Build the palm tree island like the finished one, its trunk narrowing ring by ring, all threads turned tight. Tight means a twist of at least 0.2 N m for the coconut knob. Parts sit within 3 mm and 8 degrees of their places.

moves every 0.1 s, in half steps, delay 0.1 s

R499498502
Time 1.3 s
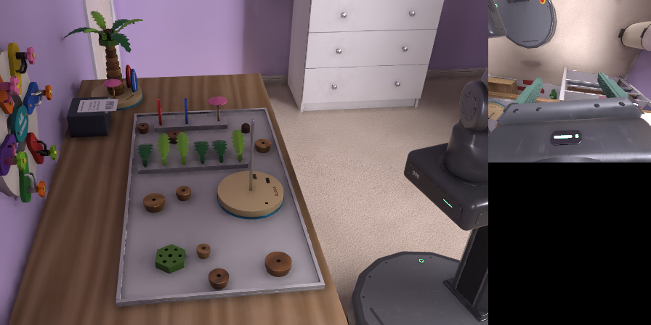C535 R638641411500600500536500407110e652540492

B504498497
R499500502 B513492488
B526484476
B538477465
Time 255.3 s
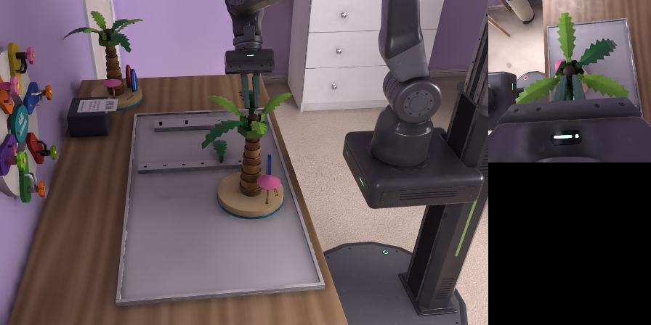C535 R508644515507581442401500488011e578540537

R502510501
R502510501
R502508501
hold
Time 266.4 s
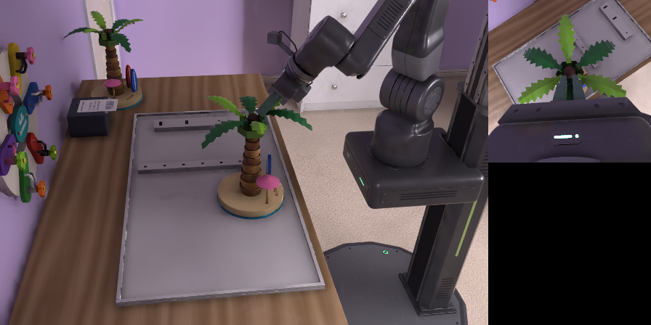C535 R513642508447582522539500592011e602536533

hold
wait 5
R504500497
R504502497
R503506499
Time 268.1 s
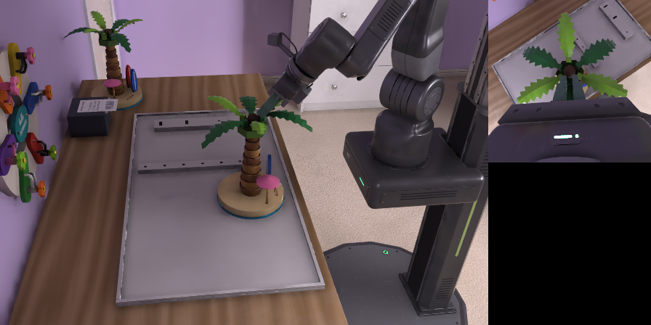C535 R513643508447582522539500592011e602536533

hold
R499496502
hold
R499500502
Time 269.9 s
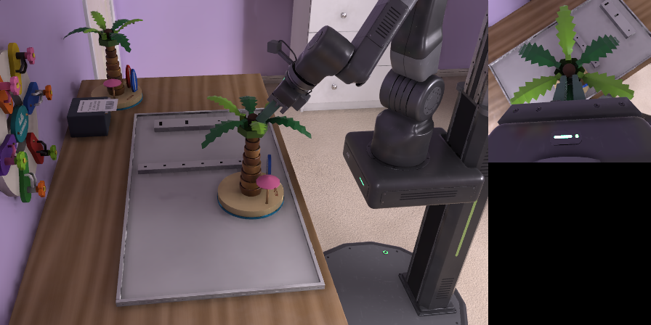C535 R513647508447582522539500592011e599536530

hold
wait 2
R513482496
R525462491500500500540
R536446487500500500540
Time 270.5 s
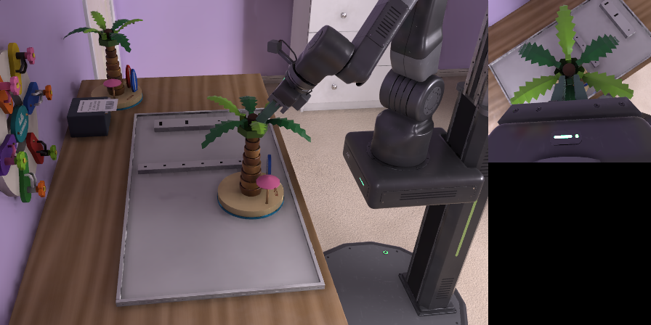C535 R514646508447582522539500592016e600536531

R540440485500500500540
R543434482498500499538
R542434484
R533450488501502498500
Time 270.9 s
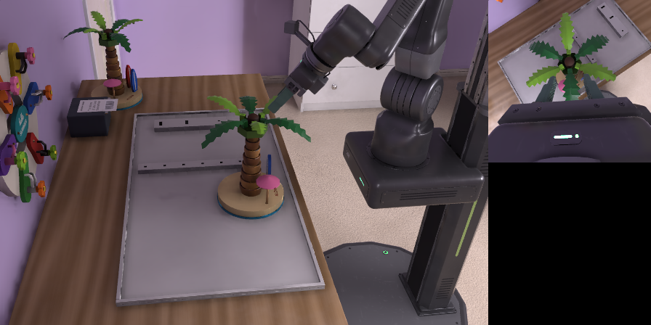C535 R522633504447582522539501592060e610536542

R520468492
R507486495
hold
hold
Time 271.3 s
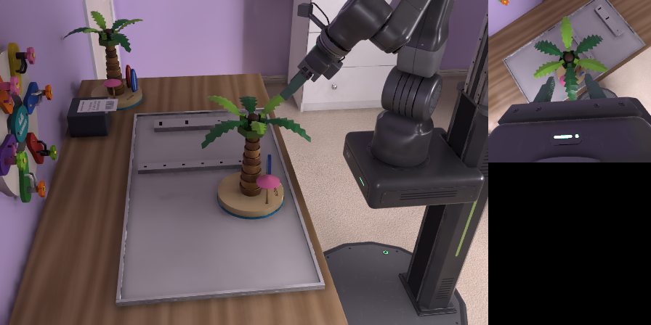C535 R527626502447582523539500592060e614536547

hold
hold
hold
hold
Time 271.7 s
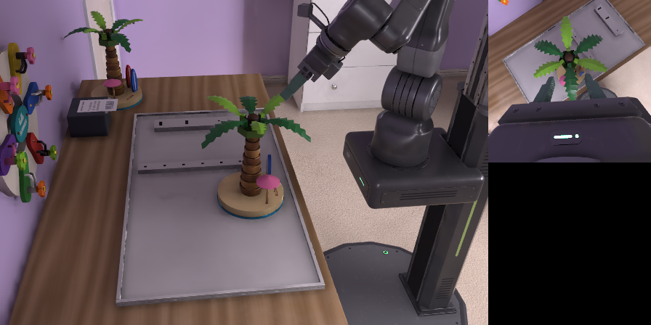C535 R527626502448582523539500592060e614536547

hold
hold
hold
hold
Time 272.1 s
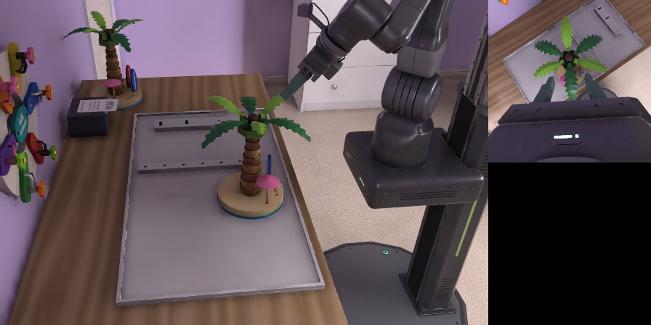C535 R527626502448582523539500592060e614536547

done
